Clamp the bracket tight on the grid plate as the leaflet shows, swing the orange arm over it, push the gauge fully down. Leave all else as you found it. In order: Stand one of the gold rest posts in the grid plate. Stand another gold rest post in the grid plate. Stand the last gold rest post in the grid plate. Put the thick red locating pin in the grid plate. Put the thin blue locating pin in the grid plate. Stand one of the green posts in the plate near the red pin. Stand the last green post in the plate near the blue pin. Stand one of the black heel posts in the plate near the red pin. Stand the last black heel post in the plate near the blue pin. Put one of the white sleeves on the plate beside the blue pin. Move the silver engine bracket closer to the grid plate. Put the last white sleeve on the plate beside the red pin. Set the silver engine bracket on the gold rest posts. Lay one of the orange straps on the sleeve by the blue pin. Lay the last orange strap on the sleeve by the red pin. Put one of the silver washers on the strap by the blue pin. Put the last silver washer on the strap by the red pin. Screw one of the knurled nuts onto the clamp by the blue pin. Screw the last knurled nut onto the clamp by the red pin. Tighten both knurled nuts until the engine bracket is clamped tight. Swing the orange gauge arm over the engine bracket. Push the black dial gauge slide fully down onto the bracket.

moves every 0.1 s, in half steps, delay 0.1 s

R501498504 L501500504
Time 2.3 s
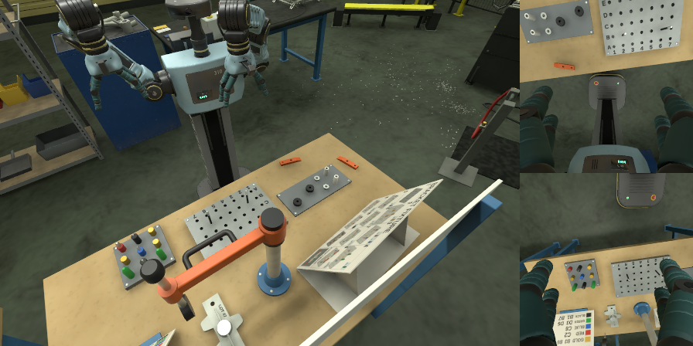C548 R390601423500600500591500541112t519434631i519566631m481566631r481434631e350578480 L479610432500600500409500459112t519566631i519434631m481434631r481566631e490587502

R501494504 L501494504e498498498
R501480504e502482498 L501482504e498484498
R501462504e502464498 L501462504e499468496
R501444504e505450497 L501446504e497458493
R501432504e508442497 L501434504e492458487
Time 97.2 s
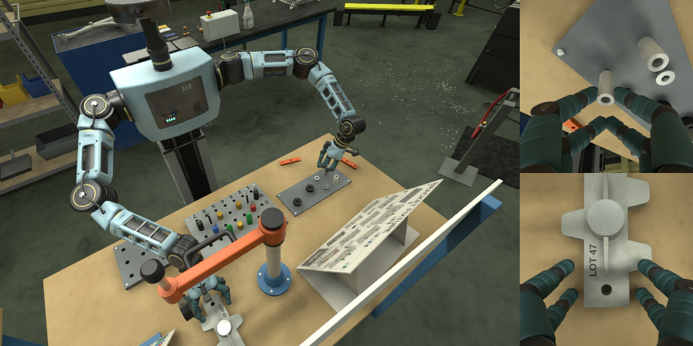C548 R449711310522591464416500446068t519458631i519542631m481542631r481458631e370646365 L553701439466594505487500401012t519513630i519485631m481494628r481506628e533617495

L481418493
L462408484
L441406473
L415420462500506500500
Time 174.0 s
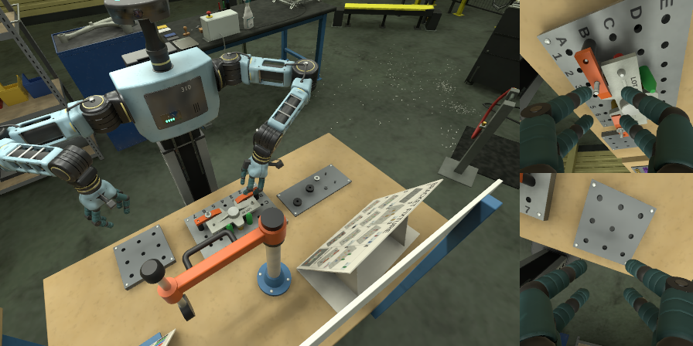C548 R378663362500600500442500419041t519472631i519528631m481528631r481472630e307615391 L478682400465593491523499403030t519523631i519477631m481477631r481523631e532619475

L628500565502506498500
L628502565502506498500
L626502564502508498500
L626502562502508498500
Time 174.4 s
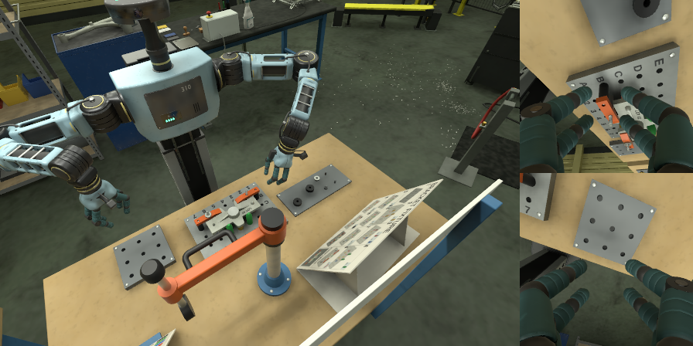C548 R378663362500600500442500419041t519472631i519528631m481528631r481472630e307615391 L499682410465593492520499402030t519523631i519477631m481477631r481523631e533619490

L626506562502510498500
L626512562502510498500
L621532562500508498500
L611554556e498506514
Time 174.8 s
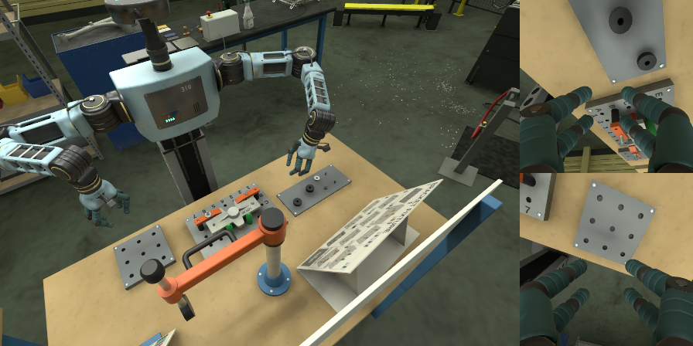C548 R378663363500600500442500419041t519472631i519528631m481528631r481472630e307615391 L523683421465594495515500401030t519523631i519477631m481477631r481523631e533619499

L588578547
L568592536
L541596524
L524590516
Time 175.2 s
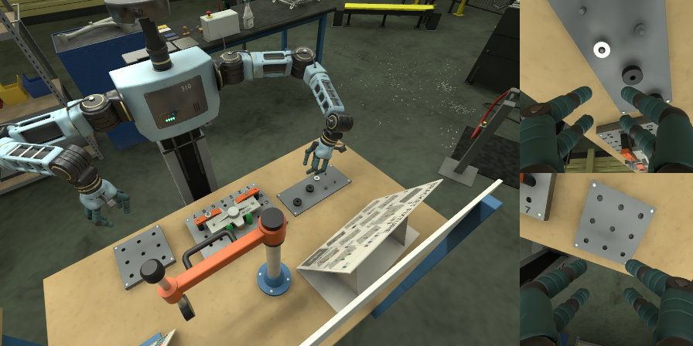C548 R378663363500600500442500419041t519472631i519528631m481528631r481472630e307615391 L539694429465593495513499401030t519523631i519477631m481477631r481523631e533621501

L511574510
L503556505
L500532502
L498516502500500498500
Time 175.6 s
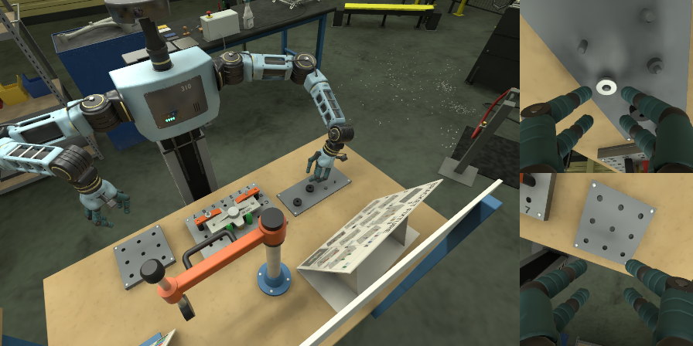C548 R378663363500600500442500419041t519472631i519528631m481528631r481472630e307615391 L542708431465594495512500401030t519523631i519477631m481477631r481523631e533625497

L498504502
hold
hold
L500500502t500495500i500510500m500510500r500490500
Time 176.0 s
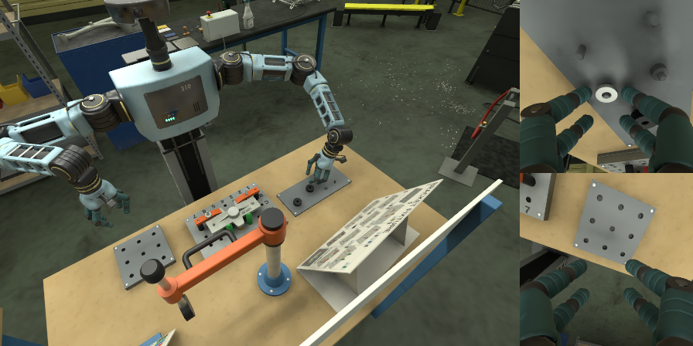C548 R378663363500600500442500419041t519472631i519528631m481528631r481472630e307615391 L542709431466594495513500401030t519523631i519477631m481477631r481523631e533625497

hold
Lt500494500i500505500m500504500r500495500
Lt500494500i500499500m500504500r500495500
Lt500497499i500504499m500503499r500496499
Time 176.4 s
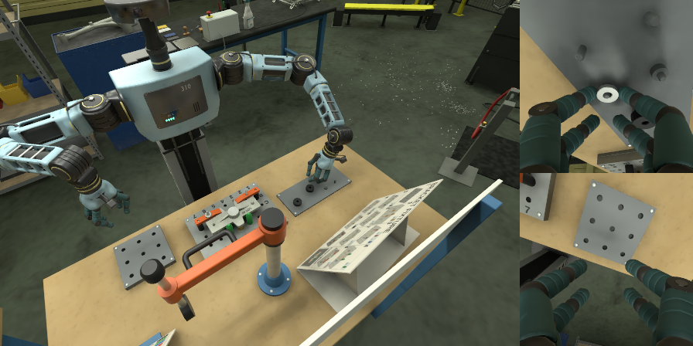C548 R378663363500600500442500419041t519472631i519528631m481528631r481472630e307615391 L542709431466594496513500401021t519520632i519482631m481484631r481516631e533625497

Lt500495498i500511497m500508498r500492497
Li500512496m500507497
Lt500494498m500506497r500493497
Lm500504499r500496499
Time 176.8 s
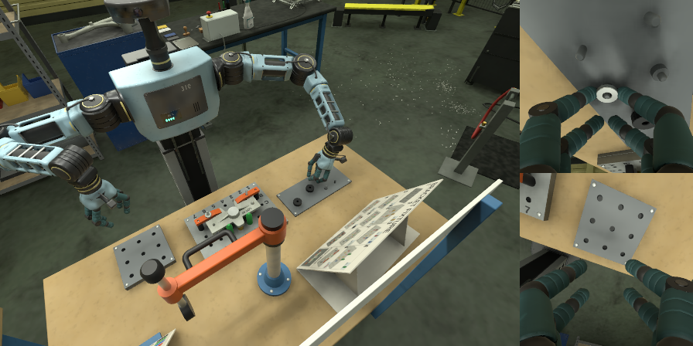C548 R378663363500600500442500419041t519472631i519528631m481528631r481472630e307615391 L542709431466594496513500401019t519518631i519483631m481490629r481510629e533625497

L500498502t500494499i500509498m500501500r500499500
L500490502t500496499i500506498m500498501r500502501
L500478502
L498460500i500507498m500498501
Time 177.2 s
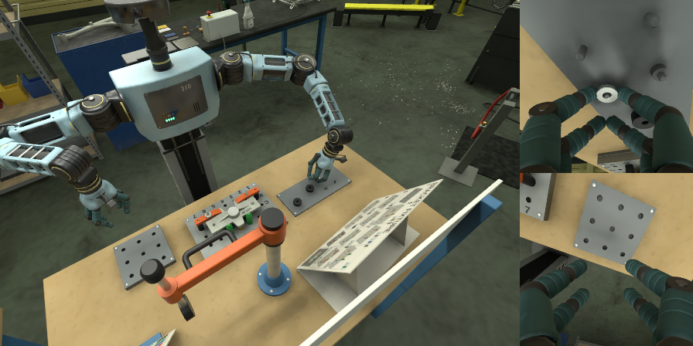C548 R378663362500600500442500419041t519472631i519528631m481528631r481472630e307615391 L542709431466594496512500401019t519518631i519483631m481492629r481508629e533625497

L496442499
L488424498
L477410493
L452404483
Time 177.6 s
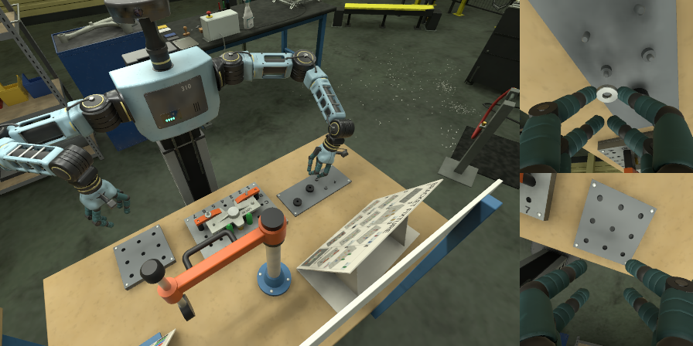C548 R378663363500600500442500419041t519472631i519528631m481528631r481472630e307615391 L541699431466594495513500401019t519518631i519483631m481490629r481509629e533623500

L427408471i500508498m500501500
L400428462500494500500t500495498i500509497m500502499r500499499e502480498
L381450453500490502500t500494498i500510497r500498499e504484484
L370472449500488502500i500511496m500503499r500497499
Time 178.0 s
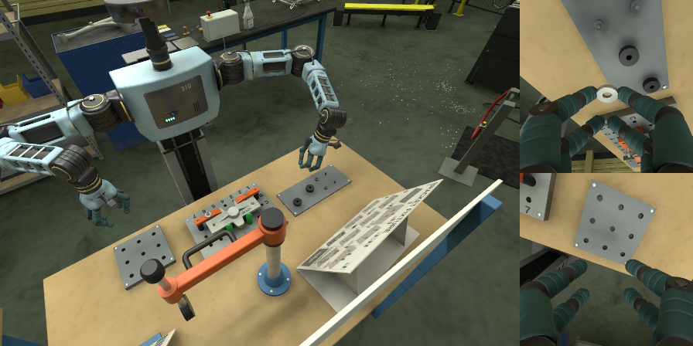C548 R378663363500600500442500419041t519472631i519528631m481528631r481472630e307615391 L529685426467594495514499401019t519518631i519483631m481491629r481509629e532619502

L366486449502488502500
L364492448500490502500
L362496446500490502500i500510497
L362496446500490502500
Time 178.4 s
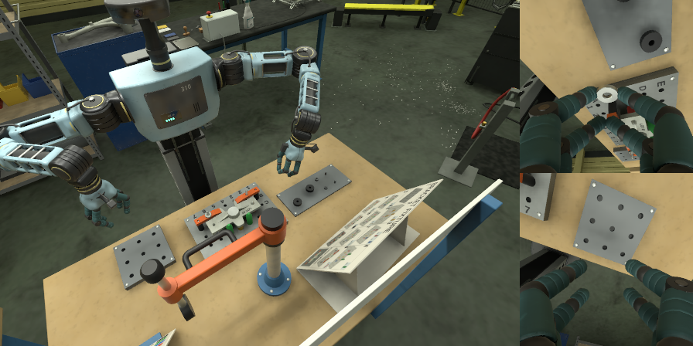C548 R378663362500600500442500419041t519472631i519528631m481528631r481472630e307615390 L507682416468594493521500402019t519518631i519483631m481492629r481507628e533618497

L362498448500490502500e498500415
L368496449500490502500e493496408
L376498452498492502500e487496407
L391506458498492502500e484500415
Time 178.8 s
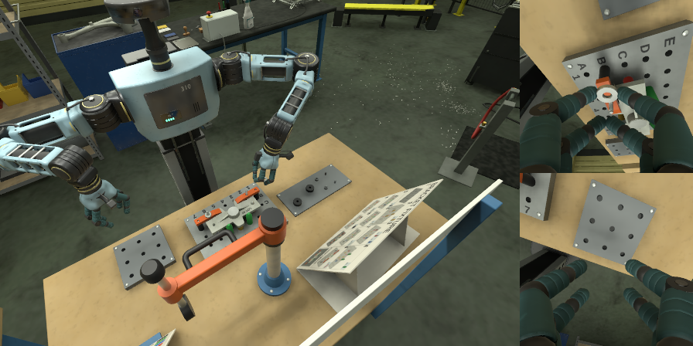C548 R378663362500600500442500419041t519472631i519528631m481528631r481472630e307615390 L485682407468594492526500404019t519518631i519483631m481492629r481507628e533618483

L409518469498494502500
L440530481
L467536491
L486528498
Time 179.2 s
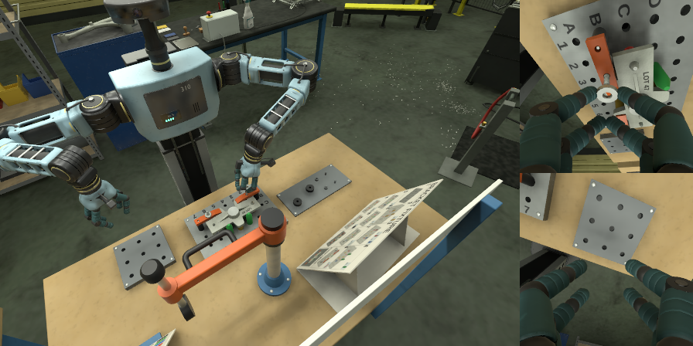C548 R378663362500600500442500419041t519472631i519528631m481528631r481472630e307615391 L471685402468594490529500404019t519518631i519483631m481492629r481507628e531618471

hold
Lt500496499i500508497m500498500r500502501
Li500507498m500498501
hold
Lt500496499
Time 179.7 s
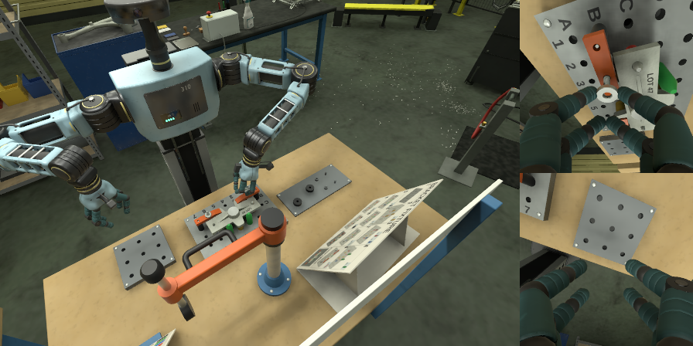C548 R378663362500600500442500419041t519472631i519528631m481528631r481472630e307615391 L470688401468594490529500404019t519519631i519483631m481491629r481508629e530620469

L500500502500500502500r500501500
L502500502501500504500
L502504502
L501508504
L501512504
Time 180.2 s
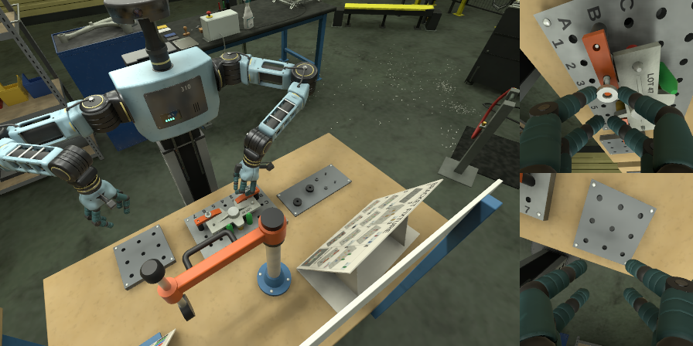C548 R378663362500600500442500419041t519472631i519528631m481528631r481472630e307615391 L470688401466594490529501404019t519519631i519483632m481490630r481509629e530621469

L501512504
L500514502
L500514502
L500514502
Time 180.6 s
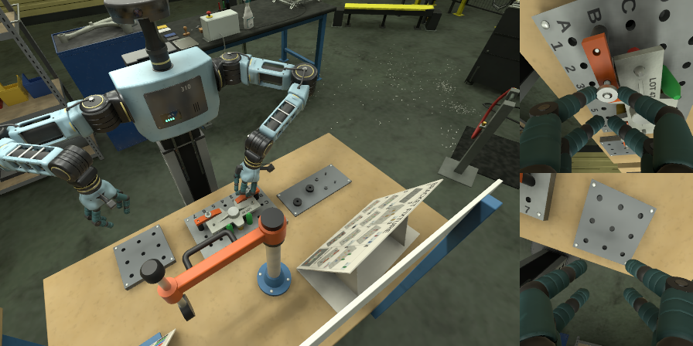C548 R378663362500600500442500419041t519472631i519528631m481528631r481472630e307615391 L470690401466594491529501404019t519519631i519483632m481490630r481509629e530622469

L500514502
L500514502
L500514502
L500510502
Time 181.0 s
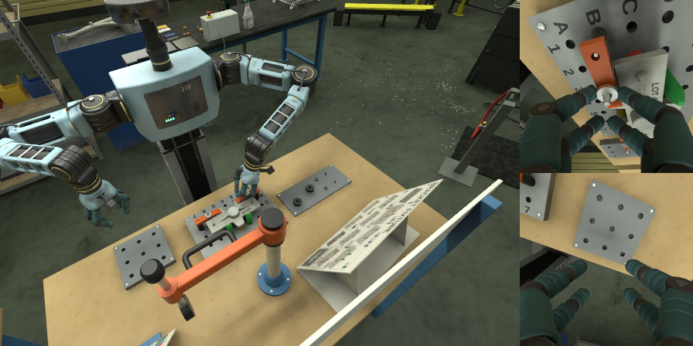C548 R378663362500600500442500419041t519472631i519528631m481528631r481472630e307615391 L470692401466594491529501404019t519519631i519483632m481490630r481509629e530623469

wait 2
Lt500497499
Lt500498500i500504499
L500498502t500501500i500499500
L500492502t500503500i500497500m500497500r500503500
L502482502t500505500i500495500m500495500r500505500
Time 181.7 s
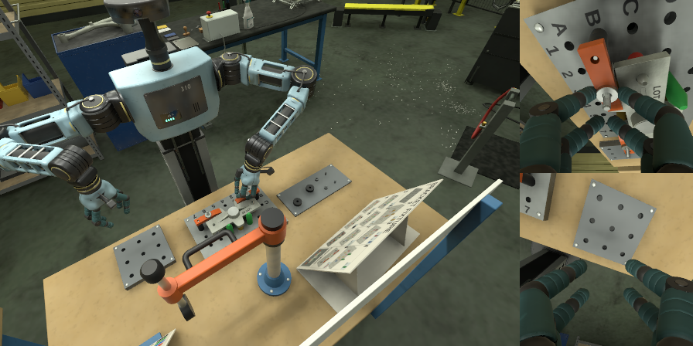C548 R378663362500600500442500419041t519472631i519528631m481528631r481472630e307615391 L470694401466594491529501404020t519519631i519483632m481490630r481509629e530623469

L504468503t500506500i500494500m500489501r500511501
L510456503500498500500t500503500m500490501r500510502
L524458503503490496500t500500499i500498500m500492501r500509502
L542466504507480493500t500499500m500495501
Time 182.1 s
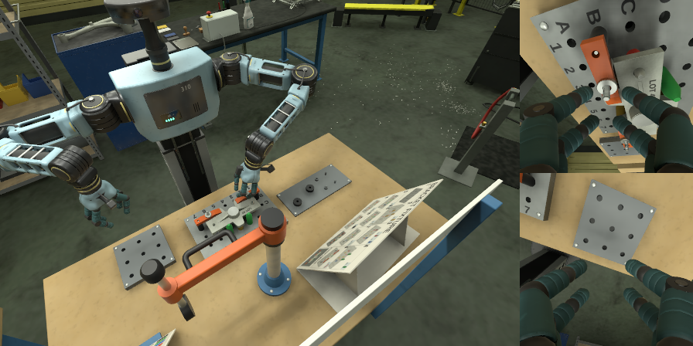C548 R378663362500600500442500419041t519472631i519528631m481528631r481472630e307615391 L471689401466594490530501404031t519525631i519477632m481482630r481517630e530621470

L572482504510468487500t500499500
L597490502512456484500r500502500
L617498502515448480500m500499500e509480525
L625498502517444478500e505480521
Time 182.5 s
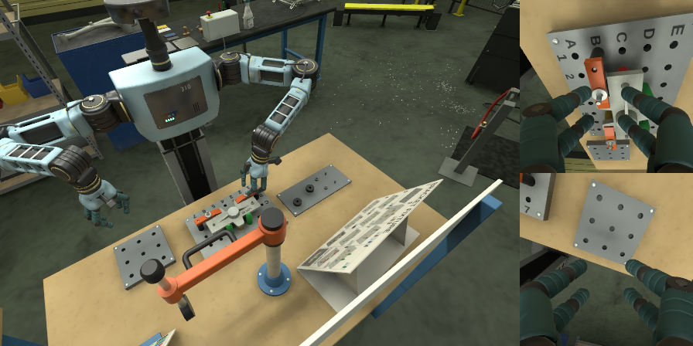C548 R378663362500600500442500419041t519472631i519528631m481528631r481472630e307615391 L481685401473596490545503411031t519523631i519476632m481478631r481522631e531619474

L623500501519440477500e503482510
L617502500520436475500e499484496
L607512501520436475500
L599524502518442476500
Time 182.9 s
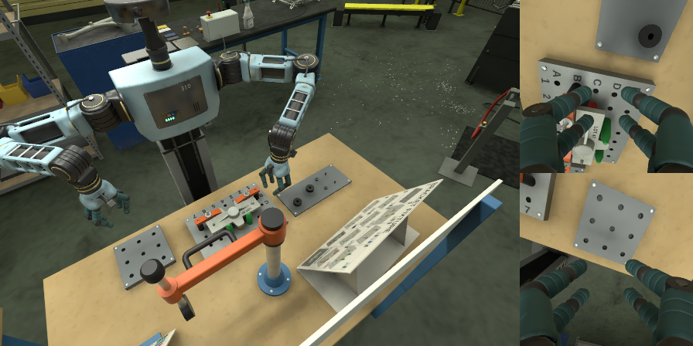C548 R378663362500600500442500419041t519472631i519528631m481528631r481472630e307615391 L500685402486599493569505428031t519523631i519476632m481477631r481523631e532616476

L589546502510460483500
L574564502
L554576504
L534576503
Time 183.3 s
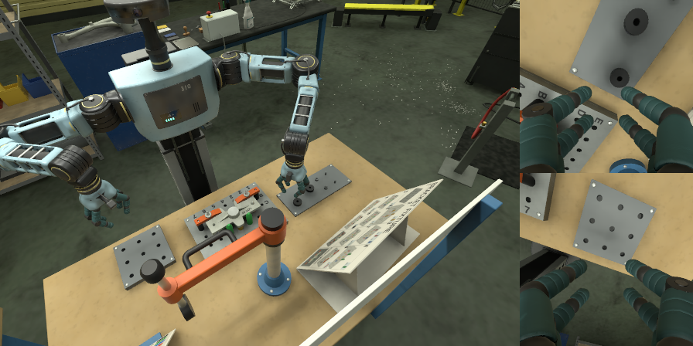C548 R378663362500600500442500419041t519472631i519528631m481528631r481472630e307615391 L518692402499600500588501453030t519523631i519476632m481477631r481523631e532617475

L518564503500500498500i500500499
L506552501
L500532502
hold
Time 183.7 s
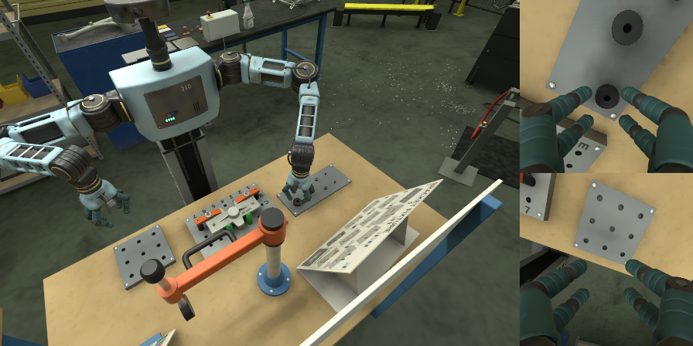C548 R378663362500600500442500419041t519472631i519528631m481528631r481472630e307615391 L522702402499600500589501454030t519523631i519477631m481477631r481523631e531621473

hold
hold
hold
L500514500
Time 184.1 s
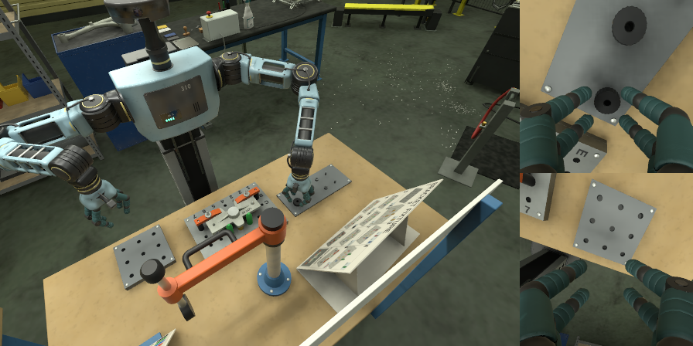C548 R378663362500600500442500419041t519472631i519528631m481528631r481472630e307615391 L522705402500600500589500454030t519523631i519477631m481477631r481523631e531622472

L500526500
L500530502
L500522502
L500512502
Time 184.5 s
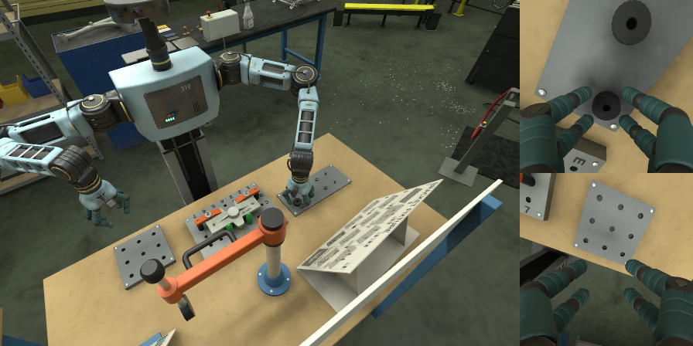C548 R378663362500600500442500419041t519472631i519528631m481528631r481472630e307615391 L522709401500600500589501454030t519523631i519477631m481477631r481523631e530624471

hold
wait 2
Lt500489500i500511500m500511500r500489500
Lt500492498i500511497m500511497r500489497
Lt500496500i500503500m500504500r500496500
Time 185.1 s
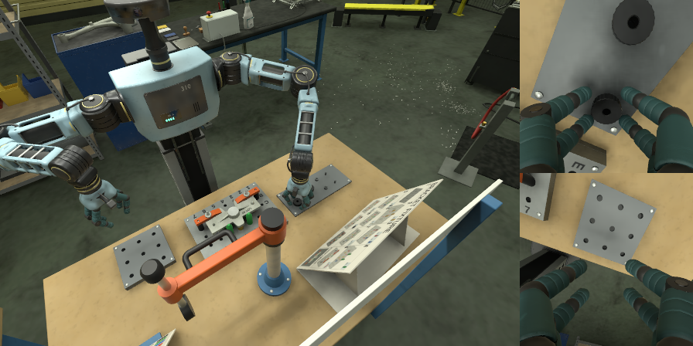C548 R378663362500600500442500419041t519472631i519528631m481528631r481472630e307615391 L522710401500600500589500454028t519522631i519478631m481478631r481522631e530624471

Lt500496500i500504500m500505500r500495500
Lt500502501m500498501r500502501
L500494502i500503501
L498474502t500497499i500502500m500504499r500497499
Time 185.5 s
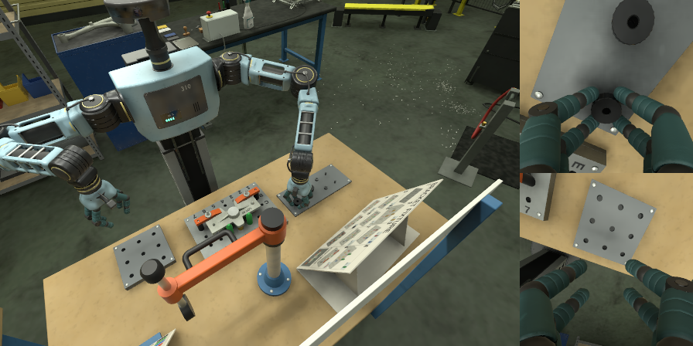C548 R378663362500600500442500419041t519472631i519528631m481528631r481472630e307615391 L522710401500600500589500454014t519515631i519485631m481485631r481515631e530624471

L496446501t500485494i500518492m500521491r500479491
L486414498t500476489i500530482m500534481r500466481e506460513
L472394496i500528482
L449390491i500520488m500522487r500478487
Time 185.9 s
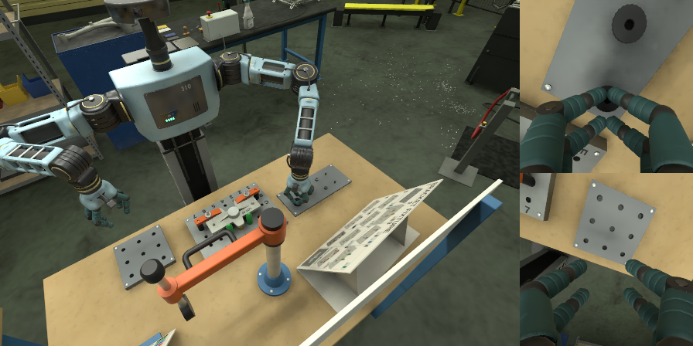C548 R378663362500600500442500419041t519472631i519528631m481528631r481472630e307615391 L522703401500600500589500454000t519506628i519495627m481495628r481505628e531621473

L424396483500496500500t500504502i500498502m500499501r500501501
L400418478500482500500t500497500i500507498m500508497r500492497
L383440473502464500500t500494497i500512494m500514493r500486493
L373464472502452500500t500504502i500493503m500494502r500506502
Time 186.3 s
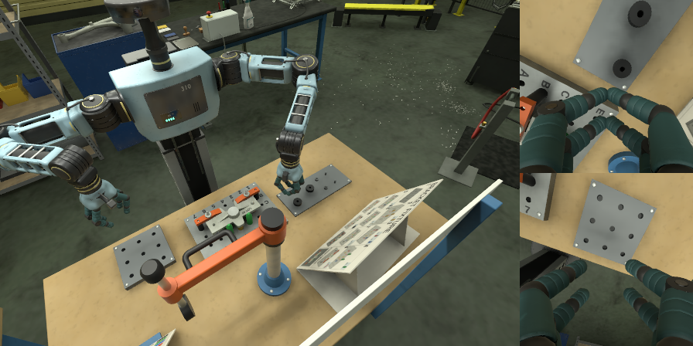C548 R378663363500600500442500419041t519472631i519528631m481528631r481472630e307615391 L511686398500600499590499456000t519508629i519495628m481494629r481506628e531614471

L367480469502450500500r500506503e467486423
L365492471500454502500r500507502e458488415
L365494469500458502500r500504502
L365496471500460502500t500501501
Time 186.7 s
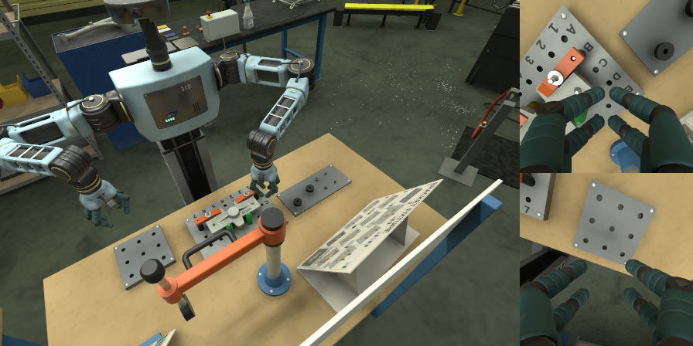C548 R378663362500600500442500419041t519472631i519528631m481528631r481472630e307615391 L489681393501600500598499482005t519511630i519490630m481489630r481510630e525612459

L365496471498462502500m500499501
L365496471498462502500
L367496471498464502500
L375498472500464502500
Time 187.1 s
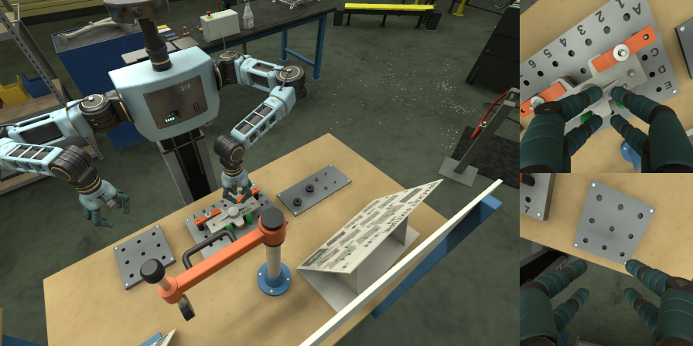C548 R378663362500600500442500419041t519472631i519528631m481528631r481472630e307615391 L466680387501600500600499505008t519512631i519488631m481488631r481513631e515611444

L386500476500464502500
L406508481498472502500
L427518486498480502500
L453530491
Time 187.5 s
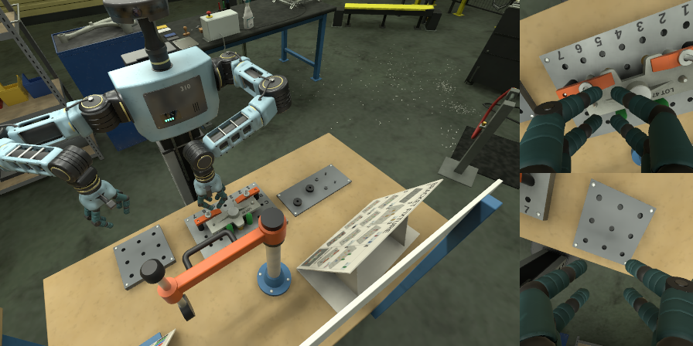C548 R378663362500600500442500419041t519472631i519528631m481528631r481472630e307615391 L446681383501600501597499526008t519512631i519488631m481487631r481513631e502612433

L476534497
L490526499
hold
L500504502
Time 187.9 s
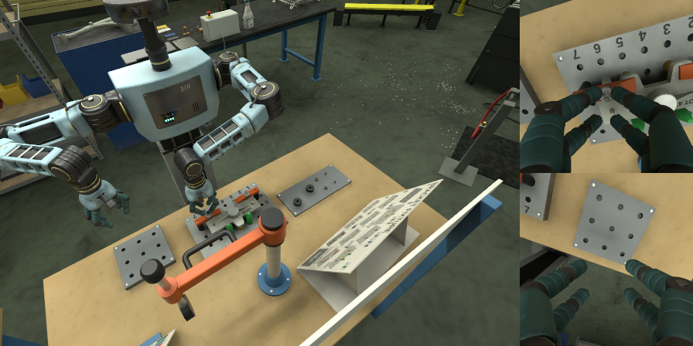C548 R378663362500600500442500419041t519472631i519528631m481528631r481472630e307615390 L440686381500600500595500530008t519512631i519488631m481488631r481513631e497615430

hold
hold
hold
L525500510500504500500t500511500i500489500m500489500r500511500
L550504515500508500500
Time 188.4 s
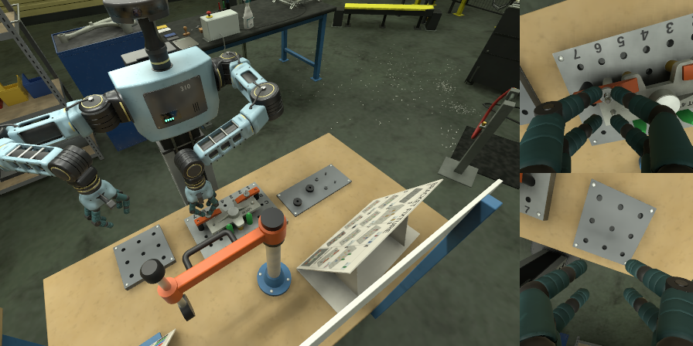C548 R378663362500600500442500419041t519472631i519528631m481528631r481472630e307615391 L440686381500600500595500530008t519512631i519488631m481488631r481513631e497615430

L581508524500512500500
L603510529500514500500
L619512531500518500500
L625512532500518500500
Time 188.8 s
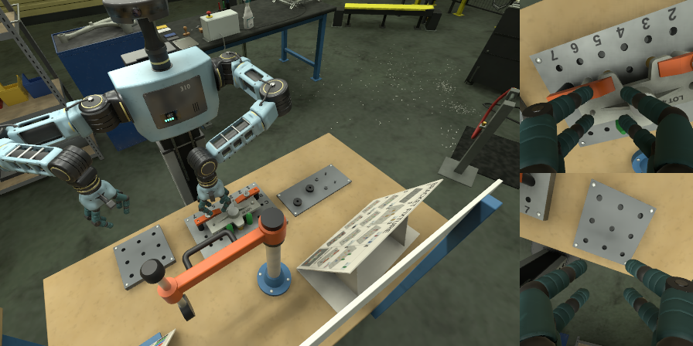C548 R378663362500600500442500419041t519472631i519528631m481528631r481472630e307615390 L451688384500600500597500524029t519523631i519478631m481477631r481523631e506615435

L628512534500520498500
L628512536500520498500
L628512534502520498500e558496577
L628512534502518500500e548498572
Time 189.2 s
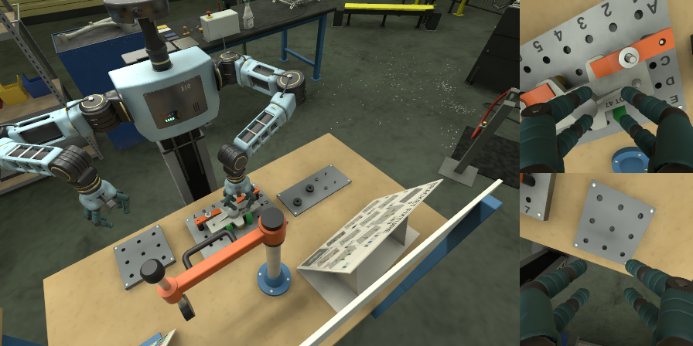C548 R378663362500600500442500419041t519472631i519528631m481528631r481472630e307615391 L472690389500600499599500513030t519523631i519477631m481477631r481523631e519615448

L628514534500518500500e544498575
L628512534500518498500
L628514536500520498500
L626512534500520498500
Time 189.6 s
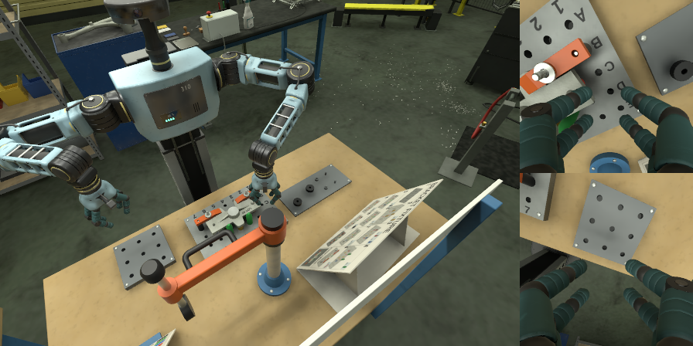C548 R378663362500600500442500419041t519472631i519528631m481528631r481472630e307615391 L491692394499600500600501503030t519523631i519477631m481477631r481523631e527615461

L619518533500520498500
L607526529500520498500
L583538524
L558550516
